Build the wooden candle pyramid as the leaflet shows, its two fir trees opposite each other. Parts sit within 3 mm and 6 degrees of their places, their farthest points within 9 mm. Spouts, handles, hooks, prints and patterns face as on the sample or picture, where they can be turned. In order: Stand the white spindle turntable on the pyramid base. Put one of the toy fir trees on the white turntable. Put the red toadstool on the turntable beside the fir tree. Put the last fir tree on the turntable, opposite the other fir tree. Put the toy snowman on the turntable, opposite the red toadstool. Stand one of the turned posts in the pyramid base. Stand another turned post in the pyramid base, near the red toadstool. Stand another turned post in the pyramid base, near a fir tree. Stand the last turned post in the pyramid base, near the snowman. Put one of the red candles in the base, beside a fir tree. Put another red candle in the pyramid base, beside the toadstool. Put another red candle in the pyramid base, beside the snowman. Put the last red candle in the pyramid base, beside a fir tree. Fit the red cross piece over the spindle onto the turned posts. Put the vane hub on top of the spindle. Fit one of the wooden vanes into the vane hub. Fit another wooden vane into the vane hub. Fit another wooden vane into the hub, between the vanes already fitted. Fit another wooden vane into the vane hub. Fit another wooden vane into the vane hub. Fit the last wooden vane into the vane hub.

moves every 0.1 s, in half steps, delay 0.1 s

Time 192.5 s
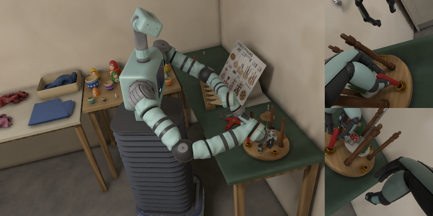C535 R578738487500600500582500558035t512515604i518563606m504563605e489701461 L569747524503600497418504557004t514473605i514452606m505462553e530705612

hold
L500496503
hold
L501500504503500500500
L503502503504500499500
L501502502503500500500
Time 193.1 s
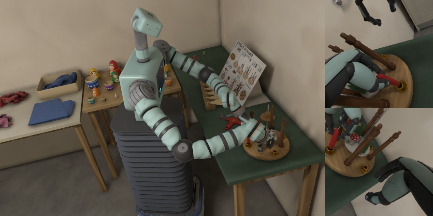C535 R578738487500600500582500558035t512515604i518563606m504563605e489701461 L570748524503600498418504557004t514473605i514452606m505462553e530705611

L500504503
L497508503
L497510503
L498506504
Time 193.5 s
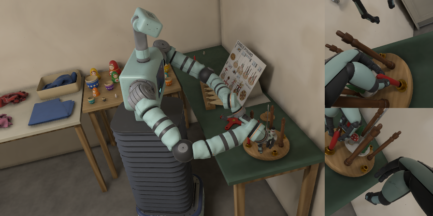C535 R578738487500600500582500558035t512515604i518563606m504563605e489701461 L570749524503600499418503557004t514473605i514452606m505462553e530705611

hold
hold
hold
L500502503t501483494i503517493m500500501
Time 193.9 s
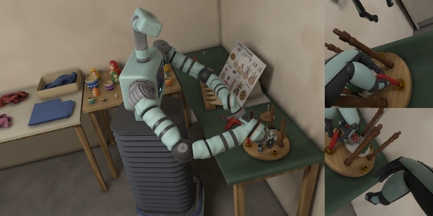C535 R578738487500600500582500558035t512515604i518563606m504563605e489701461 L570750524503600499418503557004t513473605i514452606m505462553e530706611

L500504503t501484495i502515494
Lt500495499i500505499m500501500
Lt501501500i500499500m500500499
Lt501502500i500499500
